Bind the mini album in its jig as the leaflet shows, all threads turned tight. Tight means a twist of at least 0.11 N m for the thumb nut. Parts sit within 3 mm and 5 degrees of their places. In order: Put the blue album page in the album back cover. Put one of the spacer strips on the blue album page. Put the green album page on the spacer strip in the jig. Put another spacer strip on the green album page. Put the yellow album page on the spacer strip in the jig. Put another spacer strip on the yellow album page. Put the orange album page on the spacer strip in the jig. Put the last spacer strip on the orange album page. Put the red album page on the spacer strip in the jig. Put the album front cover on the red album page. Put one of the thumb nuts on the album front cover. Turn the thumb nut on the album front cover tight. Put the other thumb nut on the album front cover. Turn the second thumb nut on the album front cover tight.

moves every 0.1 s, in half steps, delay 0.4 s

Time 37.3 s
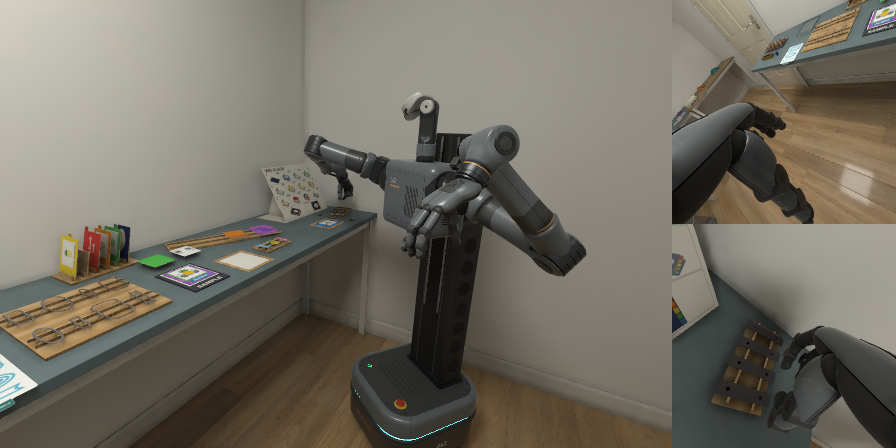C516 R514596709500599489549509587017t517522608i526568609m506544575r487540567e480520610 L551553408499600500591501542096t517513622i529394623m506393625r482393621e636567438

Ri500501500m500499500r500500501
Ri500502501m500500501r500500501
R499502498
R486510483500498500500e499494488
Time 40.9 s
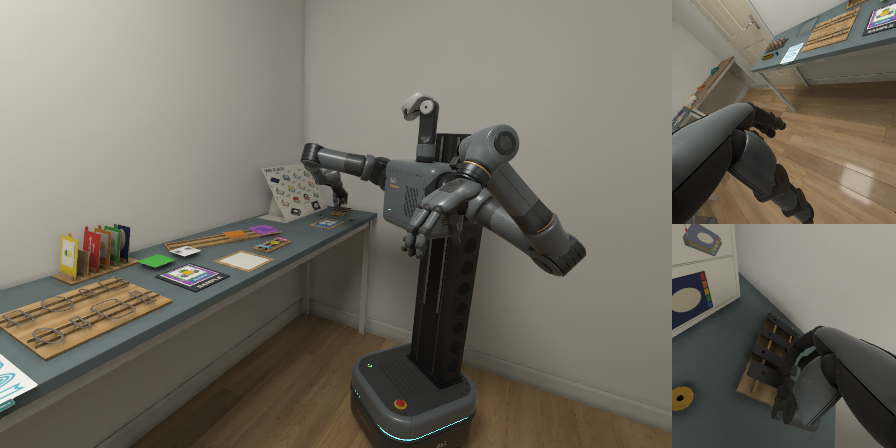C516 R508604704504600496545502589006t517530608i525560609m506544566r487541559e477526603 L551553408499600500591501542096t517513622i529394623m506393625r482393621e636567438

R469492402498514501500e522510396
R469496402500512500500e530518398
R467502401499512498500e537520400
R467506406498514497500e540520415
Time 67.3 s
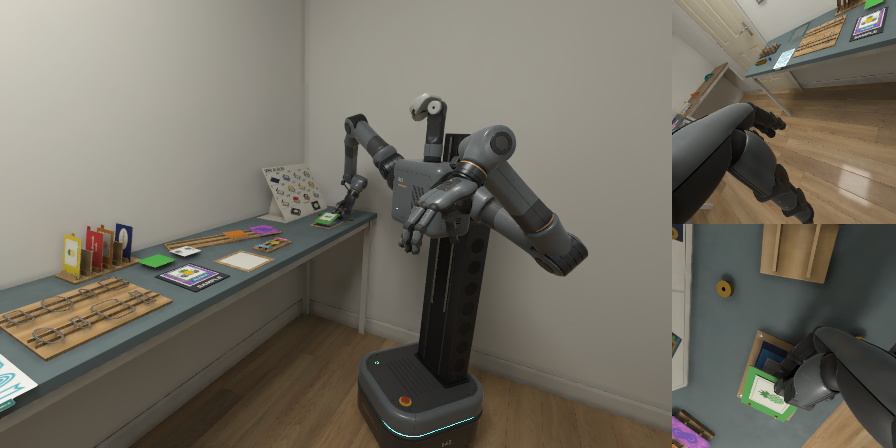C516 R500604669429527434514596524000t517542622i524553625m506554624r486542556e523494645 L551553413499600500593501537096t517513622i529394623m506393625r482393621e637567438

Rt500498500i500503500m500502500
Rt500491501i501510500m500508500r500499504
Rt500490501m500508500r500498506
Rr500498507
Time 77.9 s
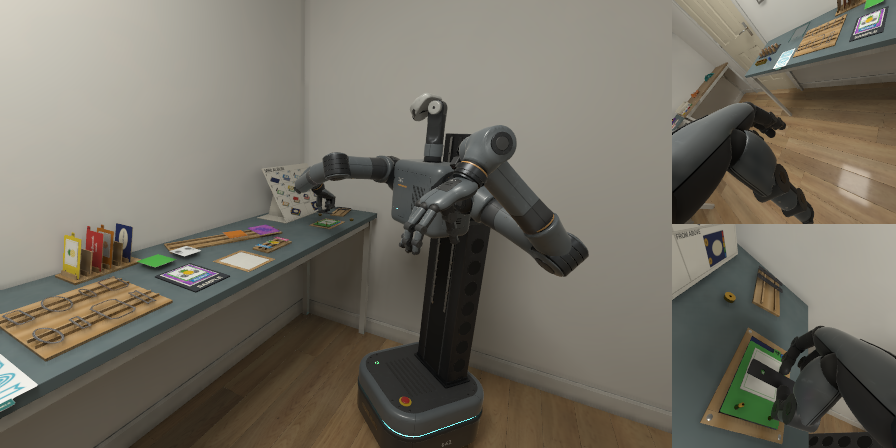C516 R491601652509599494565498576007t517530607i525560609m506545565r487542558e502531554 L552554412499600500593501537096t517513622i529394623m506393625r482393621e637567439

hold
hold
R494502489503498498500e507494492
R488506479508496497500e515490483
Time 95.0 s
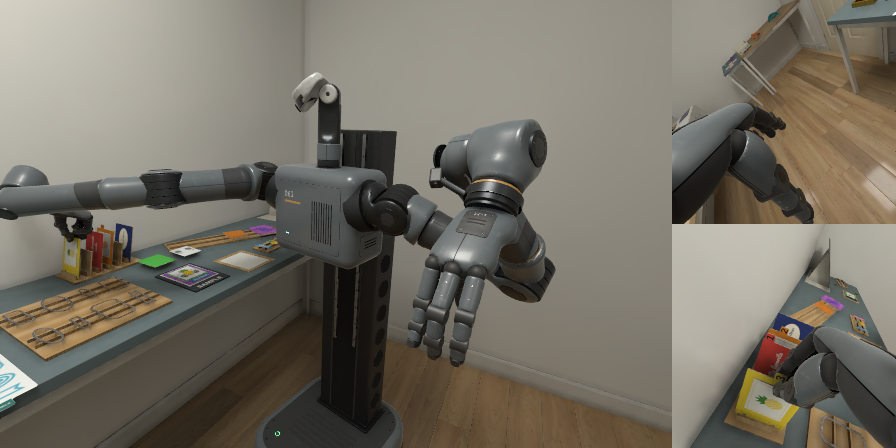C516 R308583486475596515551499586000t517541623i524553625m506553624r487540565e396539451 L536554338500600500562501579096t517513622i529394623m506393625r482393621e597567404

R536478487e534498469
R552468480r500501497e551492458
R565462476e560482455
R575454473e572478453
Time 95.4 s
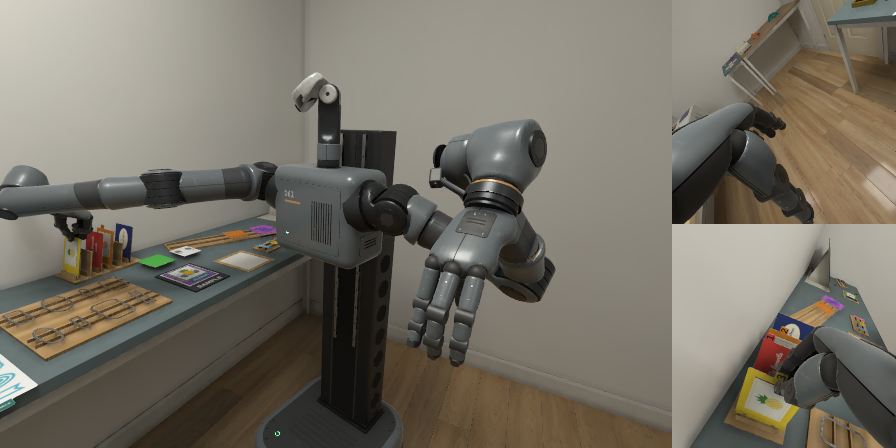C516 R308583486475596515551499586000t517542622i524553625m506553624r487540561e396538451 L536554338500600500562501579096t517513622i529394623m506393625r482393621e597567404

R580456478498500500500r500501499e573474459
R577464489490500501500
R567478505482500503500
R548492523473500506500
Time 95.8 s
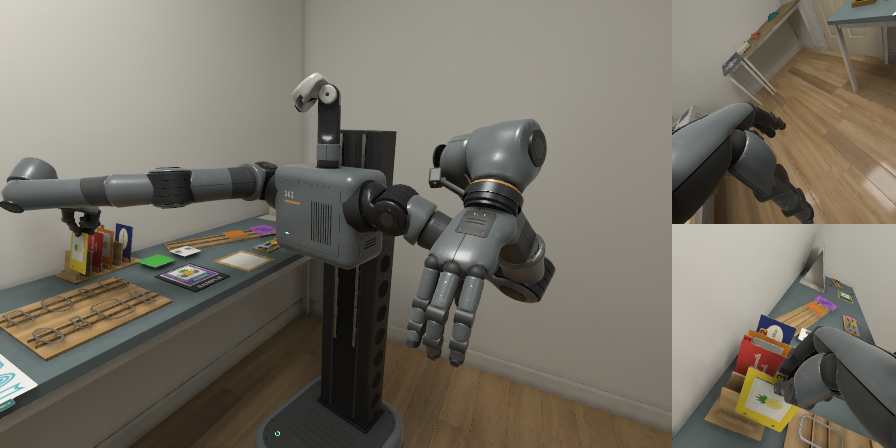C516 R320576481475596515550500586000t517542622i524553625m506553624r487541558e411534440 L536553338500600500562500579096t517513622i529394623m506393625r482393621e597567404

R534506538469500507500
R528512542467500507500
R526514541467498507500e502484502
R526512539467498507500e497484505
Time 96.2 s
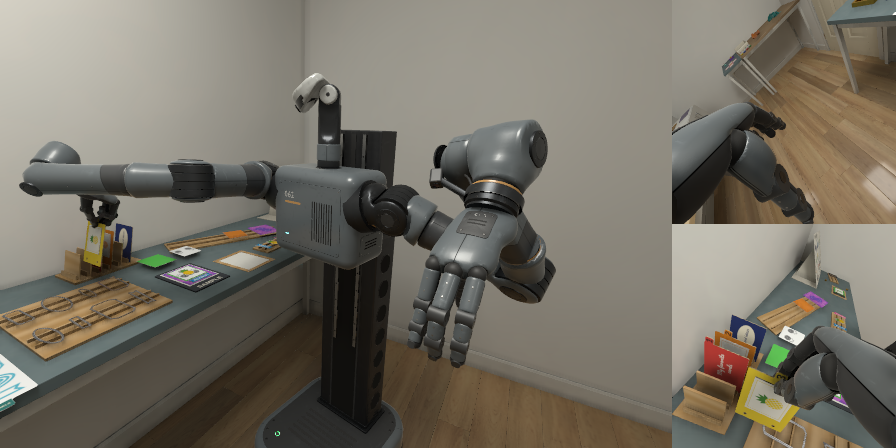C516 R336569479472596506550509586000t517542622i524553625m506553624r487542557e424528435 L536554338500600500562500579096t517513622i529394623m506393625r482393621e597567404

R524510539469498509500e496458513
R526510539469500509500e497438519
R525510535473500506500e491444522
R520510529477500505500
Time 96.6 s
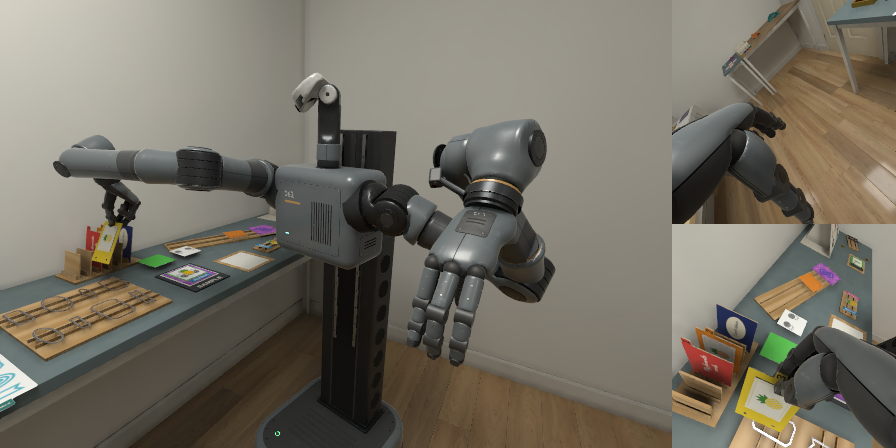C516 R341572487468593484548531582000t517542622i524553625m506553624r487542557e426524435 L536553338500600500562501579096t517513622i529394623m506393625r482393621e597567404

R516508524480500505500
R511506519484500502500
R508504515488498502500
hold
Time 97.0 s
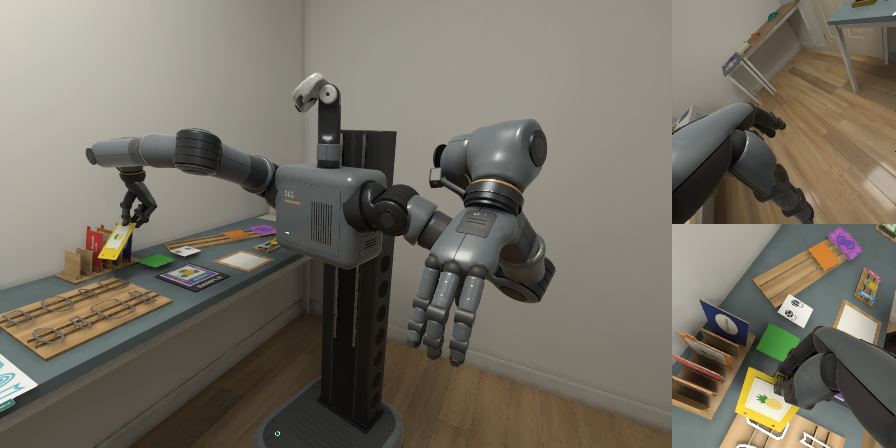C516 R346574494463585463545552573000t517542622i524553625m506553624r487542557e424514438 L536553338500600500562501579096t517513622i529394623m506393625r482393621e596567404

R502500502
hold
hold
B499500499
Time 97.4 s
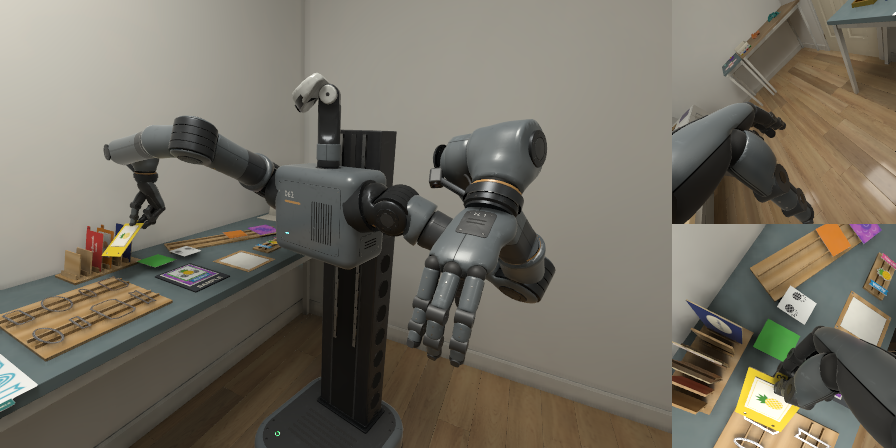C516 R349575498461578452543562566000t517542622i524553625m506553624r487542557e421508442 L536554338500600500562501579096t517513622i529394623m506393625r482393621e597568404

B494500496
B486500491
B477500484
B468501478
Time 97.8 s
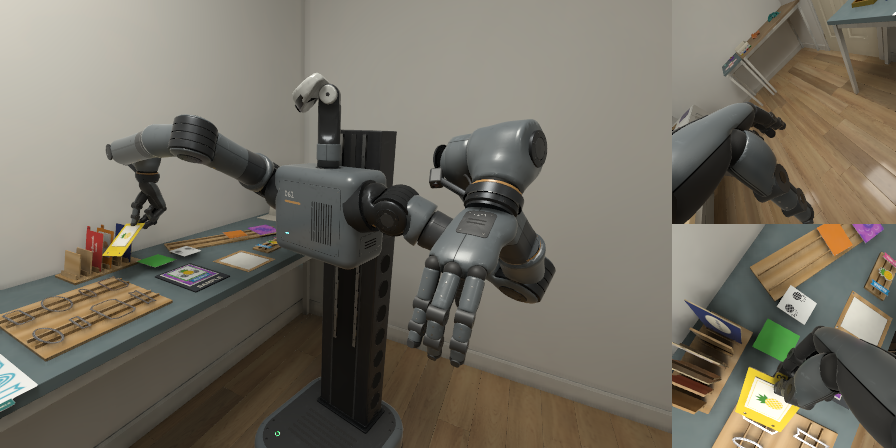C516 R349575497461578452543562566000t517542622i524553625m506553624r487542557e421508442 L536554338500600500562500579096t517513622i529394623m506393625r482393621e597568404

R503498508 B461501473
L501498504 B454501470
B448502468
B443502464
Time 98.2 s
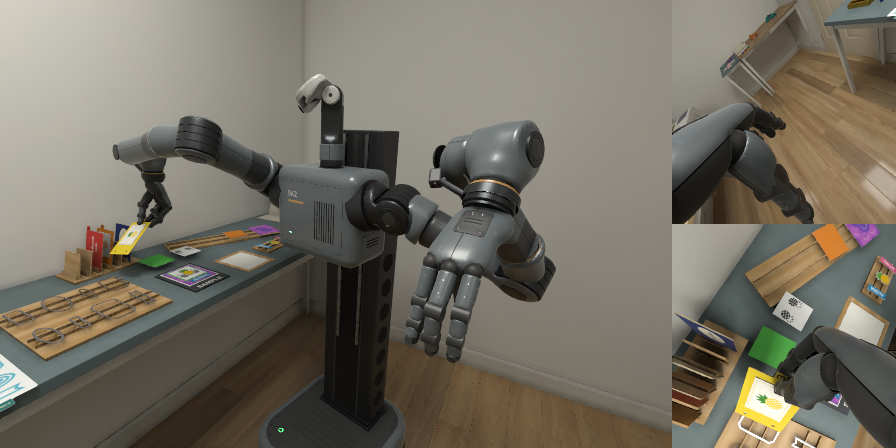C516 R352575504460579453545561565000t517542622i524553625m506553624r487542557e424508448 L536554341500600500563500577096t517513622i529394623m506393625r482393621e598568406

L500498502 B438502461
B434503460
B432503457
B430503456
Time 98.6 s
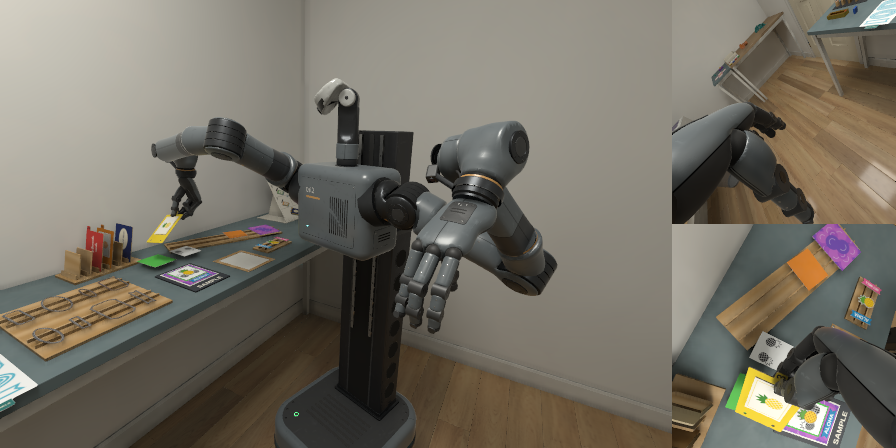C516 R367575533456579457550562561000t517542622i524553625m506553624r487542557e433508470 L535554354500600500570500571096t517513622i529394623m506393625r482393621e603568413

B429503457
B429503457
Rt507534481i498478489r500501499 B430503458
B434503459
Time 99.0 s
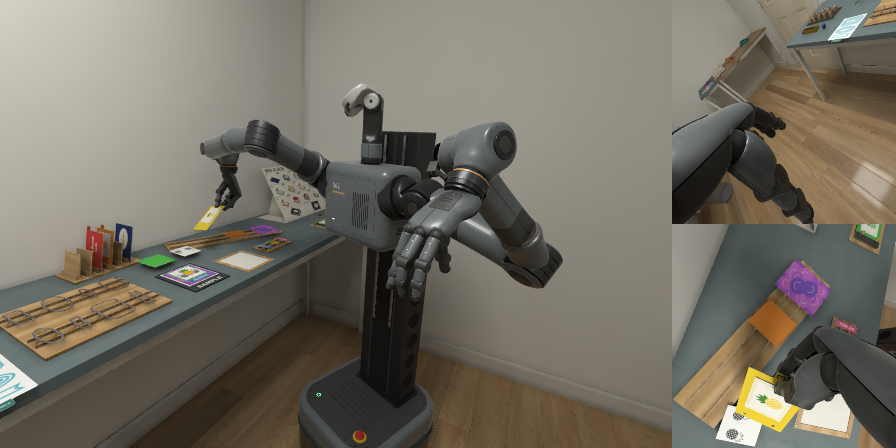C516 R397575575450579463558562553000t517542622i524553625m506553624r487542557e455508507 L538553374500600500579500561096t517513622i529394623m506393625r482393621e615567424

B438503461
R496500498500502500500 B442502465
B447502469
L502500499 B453502472
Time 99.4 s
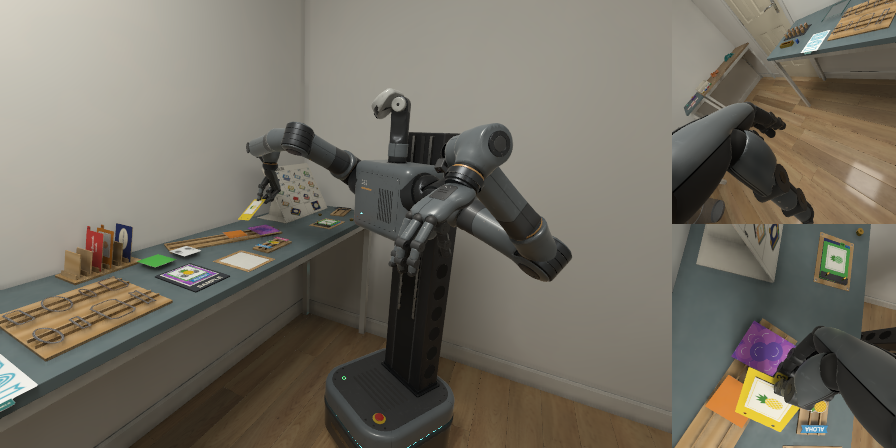C516 R430575612446578470565562545000t517541622i524553625m506552624r486543556e479508536 L543553394499600500587501550096t517513622i529394623m506393625r482393621e626567432

B460501475
B467501481
R498502497 L498502497 B475501486
L499502496 B484501490
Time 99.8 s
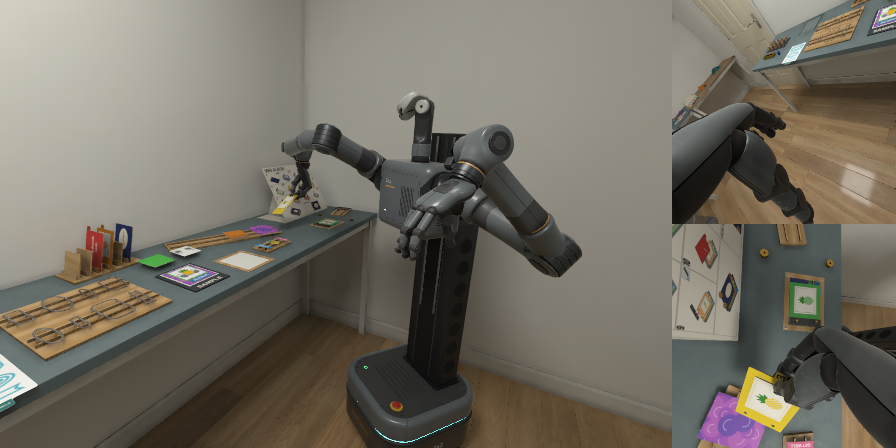C516 R460575637442578476569562537000t517541623i524553625m506552624r486543556e499508556 L549553408499600500592501540096t517513622i529394623m506393625r482393621e635567438

B492501496
R496500498
hold
hold
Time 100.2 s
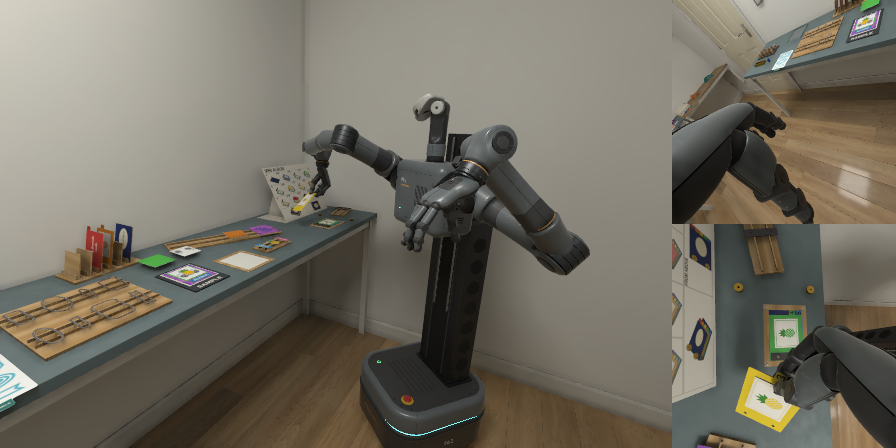C516 R478575649441578480571562533000t517541623i524553625m506552624r486543556e510508564 L554553416499600500594501535096t517513622i529394623m506393625r482393621e640567440

L501500502
hold
R500500500
hold
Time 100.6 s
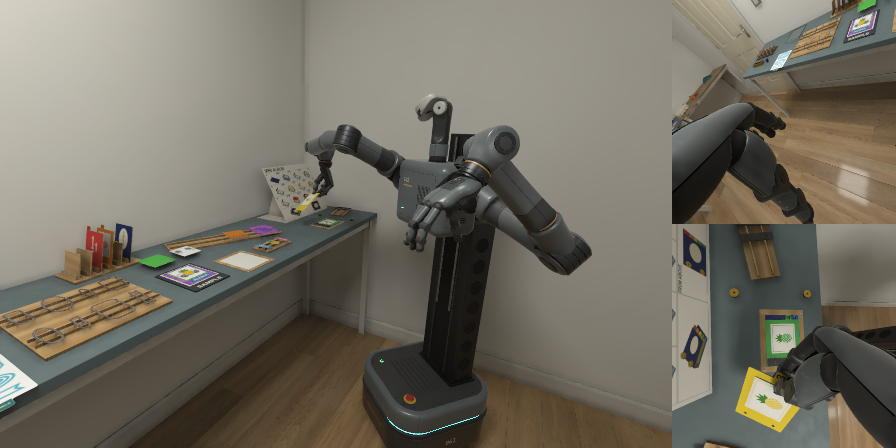C516 R478575649441578480571562533000t517541623i524553625m506552624r486543556e511508564 L554554416500600500594500535096t517513622i529394623m506393625r482393621e640568440

hold
hold
R523510509497494505500 B500500500
R547520519493488514500
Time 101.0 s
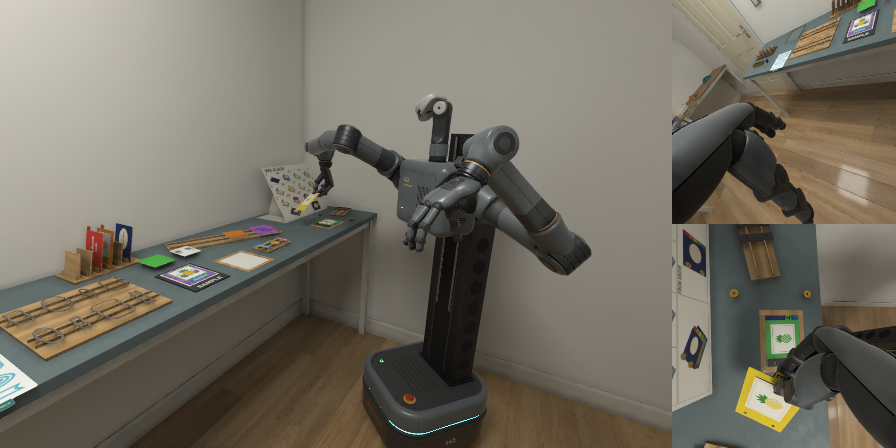C516 R478575650441578480571562533000t517541623i524553625m506552624r486543556e511508565 L554554416499600500594501535096t517513622i529394623m506393625r482393621e640568440

R565528529488484520500
R576532536487482521500e488448585
R583536538485480523500e488446611
R585538536486480524500e492456631
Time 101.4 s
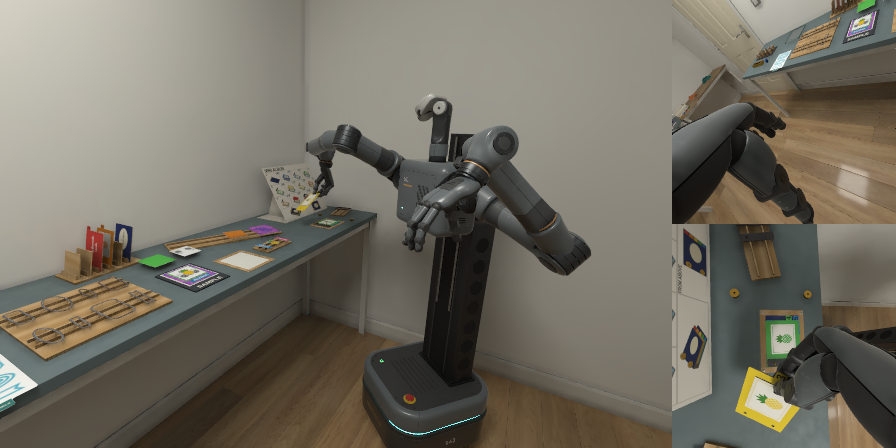C516 R480576650440577478570563533000t517541623i524553625m506552624r486543556e510507566 L554554416499600500594500535096t517513622i529394623m506393625r482393621e640568440

R587540537486480524500e498470647
R586540535486478524500e508484657
R581536535485478523500e520498655
R576534533488480520500
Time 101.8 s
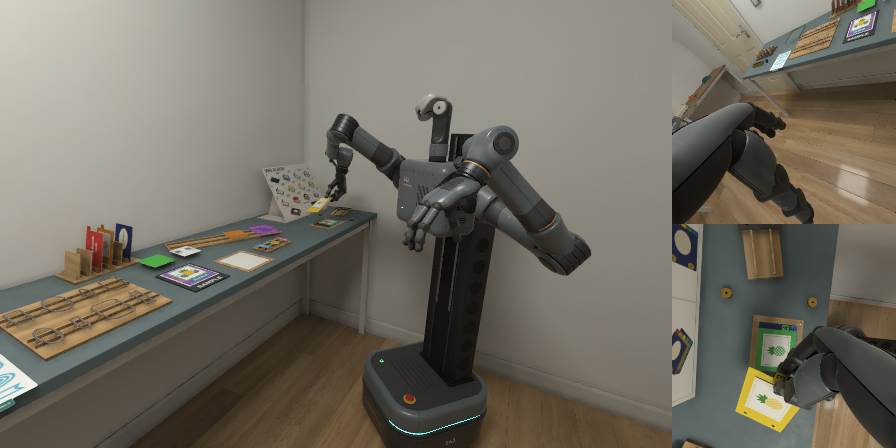C516 R497583657432562461552579534000t517541623i524553625m506552624r486543556e508495591 L554554416499600500594501535096t517513622i529394623m506393625r482393621e640568440

R566534526490484519500
R553534521492488515500
R533536512495492509500
R514536504
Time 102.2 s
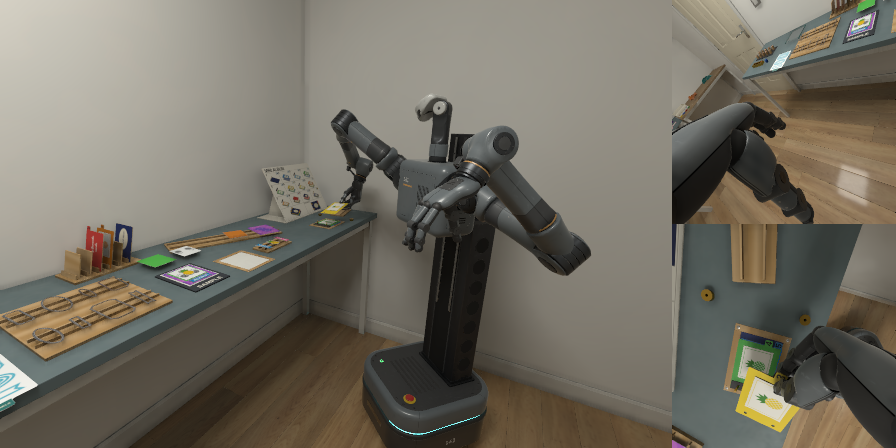C516 R515590664430544444531590531000t517541623i524553625m506552624r486543556e511494624 L554554416499600500594501535096t517513622i529394623m506393625r482393621e640568440

R503522500
hold
R500500500
R500500500
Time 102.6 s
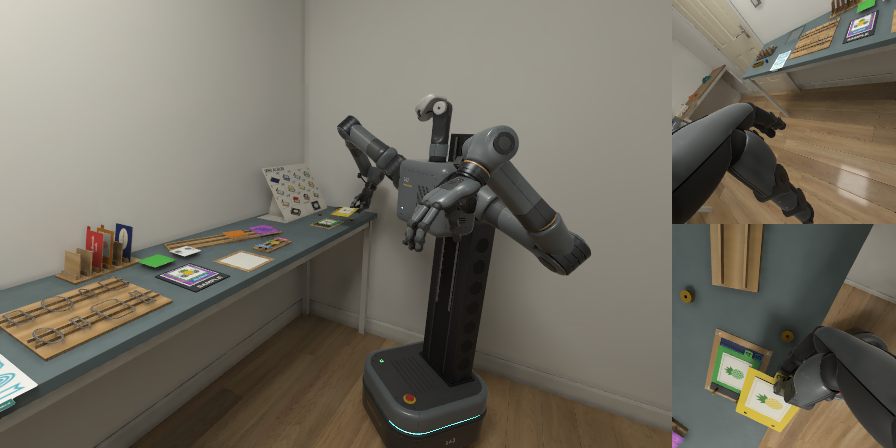C516 R525596668431534436519594528000t517541623i524553625m506552624r486543556e516498638 L554553416499600500594501535096t517513622i529394623m506393625r482393621e640568440

R496500501
R478500502502500499500
R459500503504500499500
R443500503504500499500
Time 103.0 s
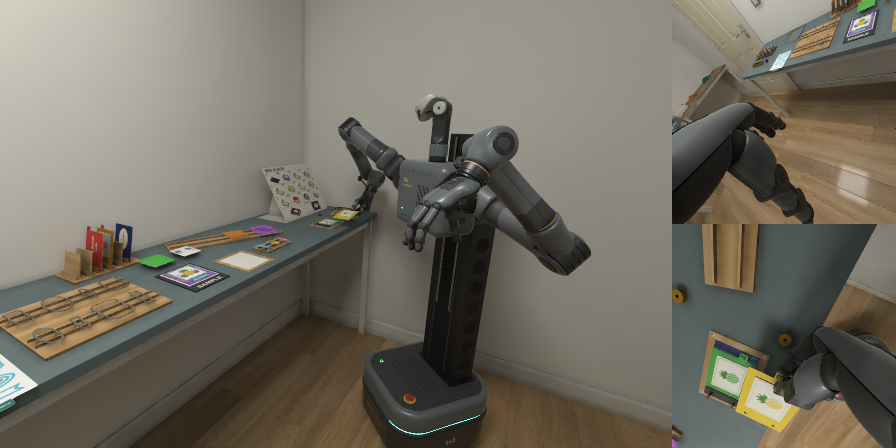C516 R525599668431534436519594528000t517541623i524553625m506552624r486543556e517500640 L554554416499600500594501535096t517513622i529394623m506393625r482393621e640568440

R437502503504498499500
R440502503507498499500
R444500505507500499500
R454500504
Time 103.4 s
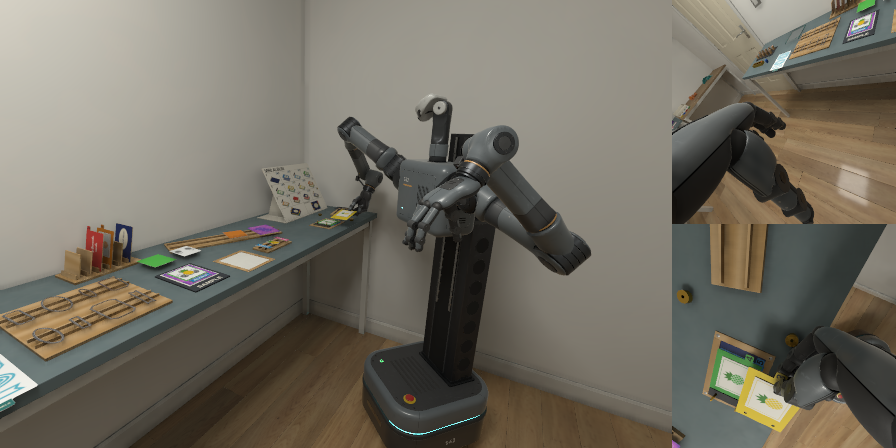C516 R519599668431535437520593530000t517541623i524553625m506552624r486543556e515499636 L554554416499600500594501535096t517513622i529394623m506393625r482393621e640568440

R463502502504500499500
R473506502e499496493
R483508501
R493508501
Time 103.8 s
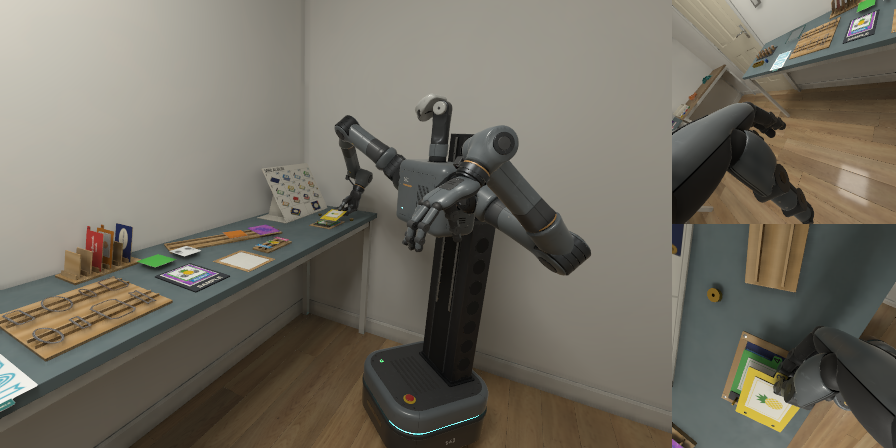C516 R506600669432538438520592534000t517541623i524553625m506552624r486543556e512498631 L554554416499600500594501535096t517513622i529394623m506393625r482393621e640568440

R498506501
R500506500
R500506500
R500506500
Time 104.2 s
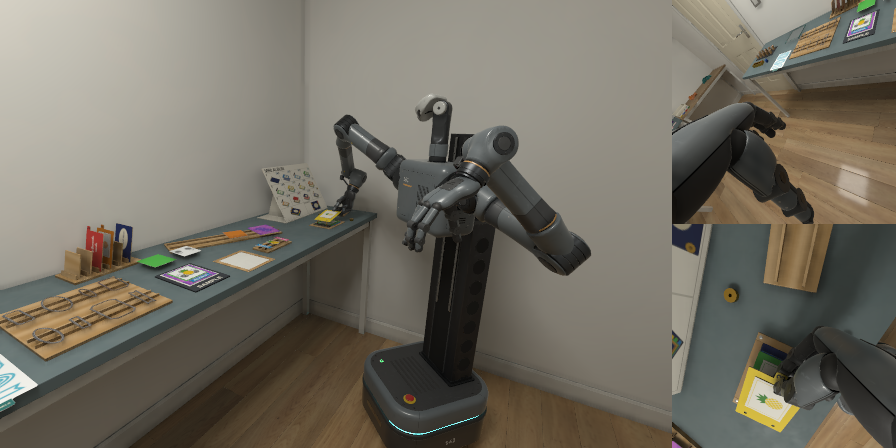C516 R501601669432540438520591536000t517541623i524553625m506552624r486543556e512498630 L554554416499600500594501535096t517513622i529394623m506393625r482393621e640568440

R499506498
R499506498
R502506499
hold
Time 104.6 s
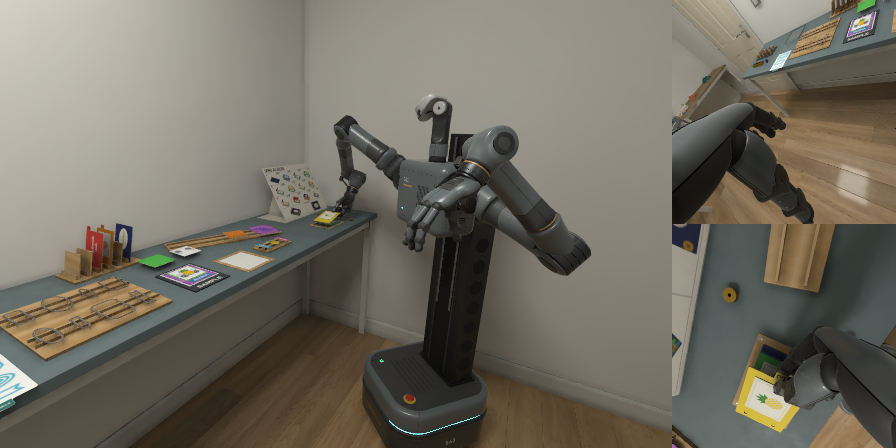C516 R501602669432540438521591536000t517541623i524553625m506552624r486543556e512498631 L554554416499600500594501535096t517513622i529394623m506393625r482393621e640568440

hold
R500500500
hold
Rt505526488i499483492m500486492
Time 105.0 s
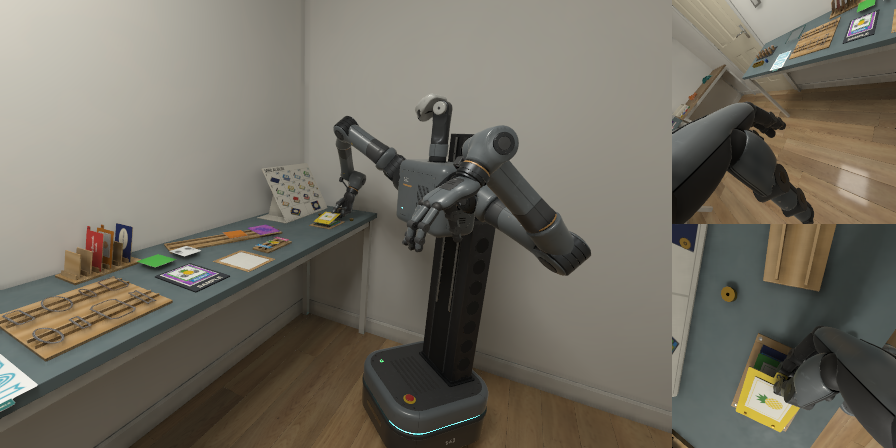C516 R501604669432540438521591536000t517541623i524553625m506552624r486543556e512499632 L554554416499600500594501535096t517513622i529394623m506393625r482393621e640568440

Rt501509497i500494498m500495498
Rt500499500i500501500m500501500
Ri500501500
Rt500499500i500502500m500502500
Rt500499500i500502500m500502500
Rt500495500i501506500m500506500r500499502
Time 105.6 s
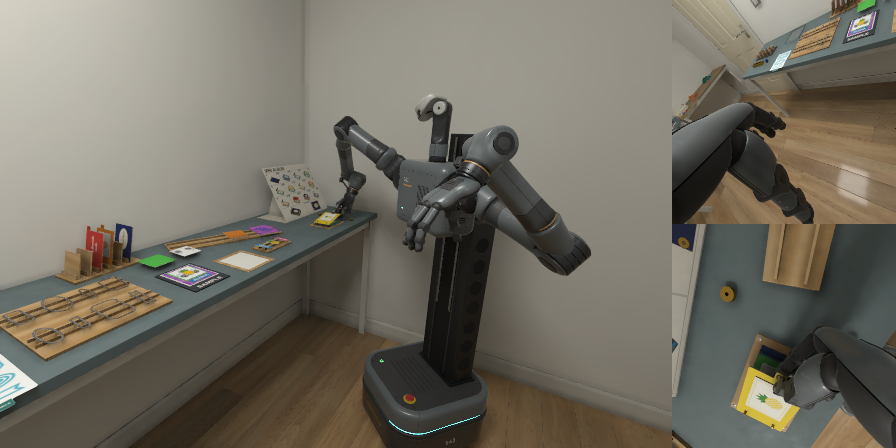C516 R501604669432540438521591536000t517540623i524553625m506552624r486543556e512499632 L554554416499600500594501535096t517513622i529394623m506393625r482393621e640568440

Rt500489500i501510500m500511500r500499505
Rt500491500m500509500r500499505
Rr500499505
Rr500499505
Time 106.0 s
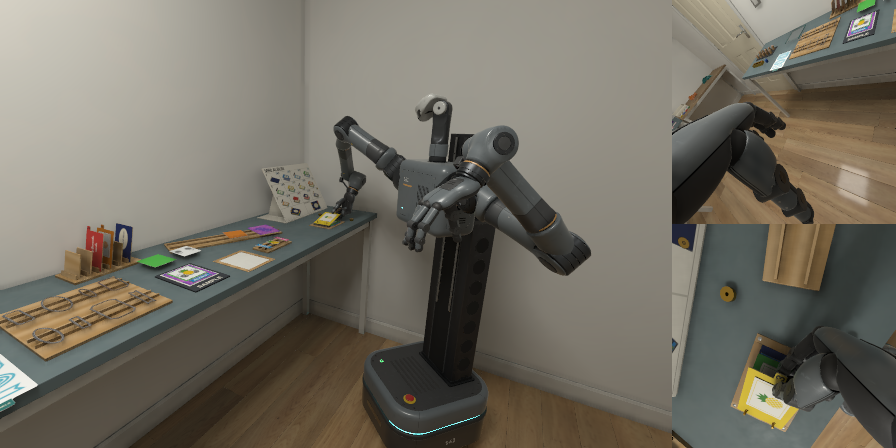C516 R501604669432540438521591536002t517538623i524556625m506556625r486543556e512499632 L554554416499600500594501535096t517513622i529394623m506393625r482393621e640568440

Rr500499504
Rr500499503
hold
R500500500500500497500
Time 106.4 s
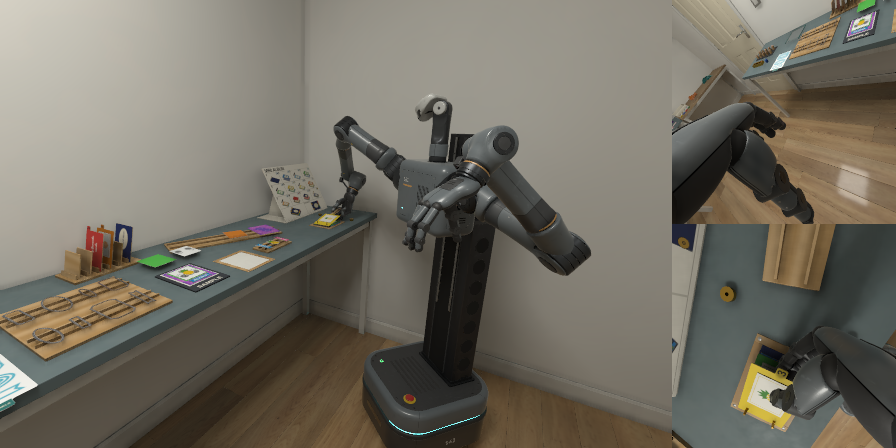C516 R501604669432540438521591536020t517529623i525565625m506565625r487542562e512499632 L554554416499600500594501535096t517513622i529394623m506393625r482393621e640568440

R496498501503502487500
R492498499506504476500
R490498498510502471500
R494498502511500470500
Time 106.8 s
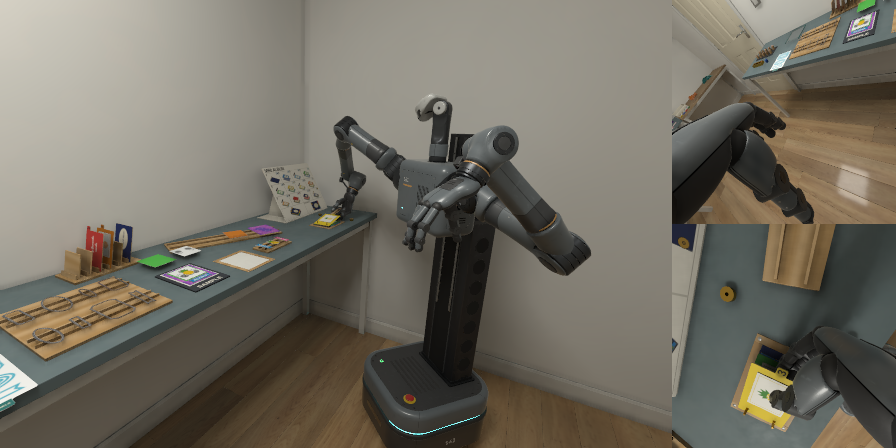C516 R501604669432540438521591536021t517528623i525566625m506565625r487540566e512499632 L554554416499600500594501535096t517513622i529394623m506393625r482393621e640568440

R501498514512498474500
R510500528515494480500
R514502533513492487500
R517498530511492491500
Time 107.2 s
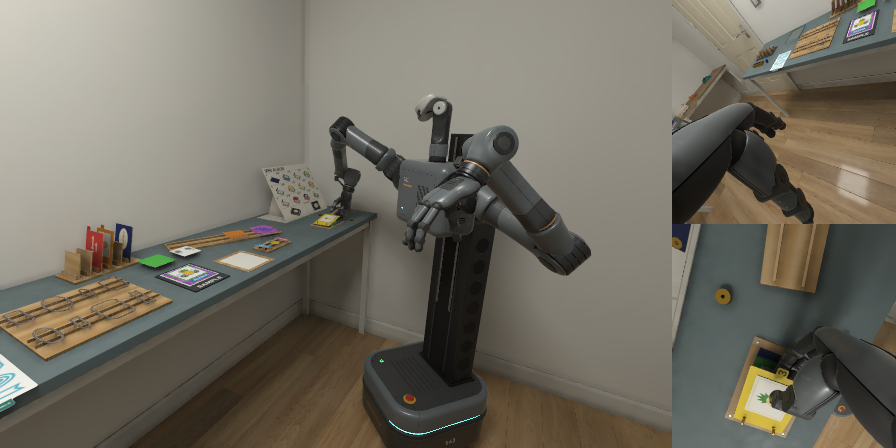C516 R500604669439554442536584540021t517528623i525566625m506566625r487540566e507500623 L554554416499600500594501535096t517513622i529394623m506393625r482393621e640568440

R517484517509496492500e500498490
R518468506509498492500e501488473
R519460497509500492500e499488464
R517460496509500492500e499490462
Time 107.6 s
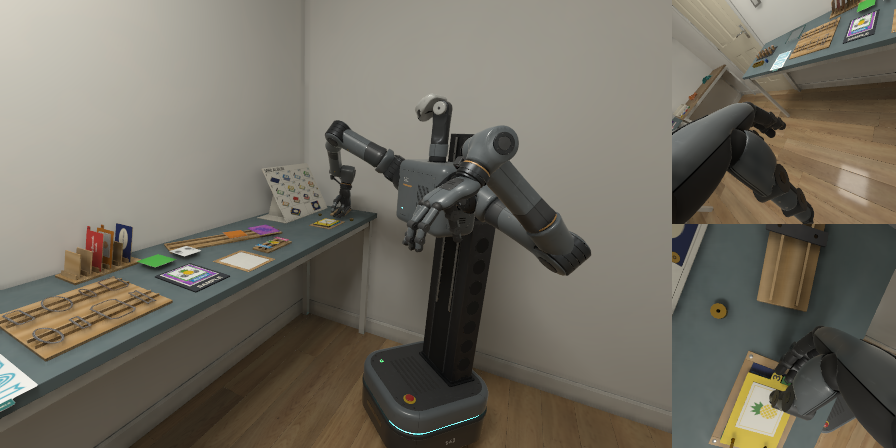C516 R502605675450567445545574549021t517528623i525566625m506566625r487540566e503504616 L554554416499600500594501535096t517513622i529394623m506393625r482393621e640568440

R514468499508500494500e500492469
R513476500506500495500e501496476
R507486499e500498487
Re499500496
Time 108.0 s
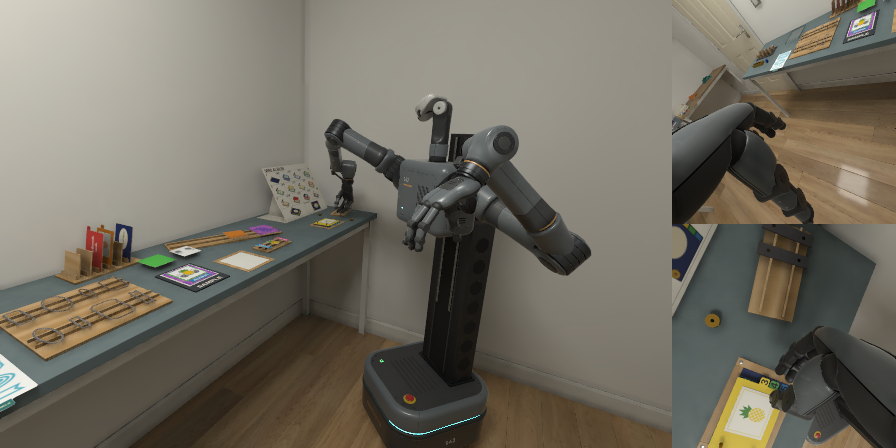C516 R507598676455574450549568555021t517528623i525566625m506566625r487540566e502503612 L554554416499600500594501535096t517513622i529394623m506393625r482393621e640568440

hold
hold
Rt500499501i500502500m500499500
Rt500490502i501511502m500492494
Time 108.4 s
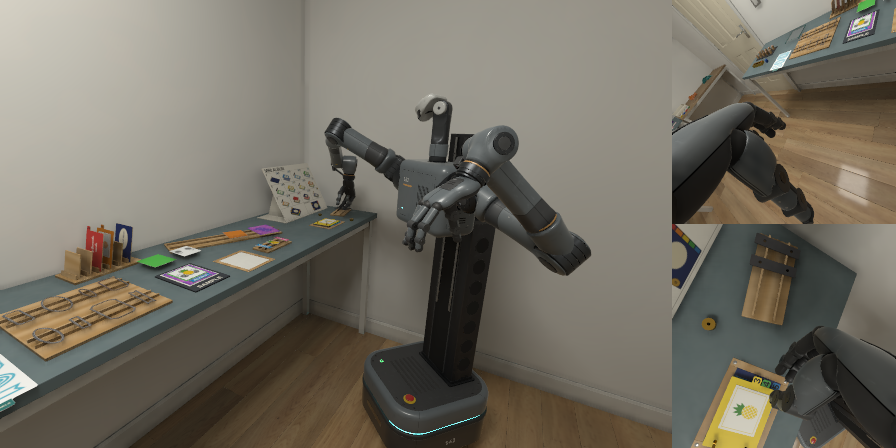C516 R509594676457577453551564557021t517528623i525566625m506566625r487540566e503502606 L554554416499600500594501535096t517513622i529394623m506393625r482393621e640568440

Rt500476502i503525502m500482478
Rt500466499i503533499m500480462
Rt500470496i502527496m500489465
Rm500496477
Rt500492498
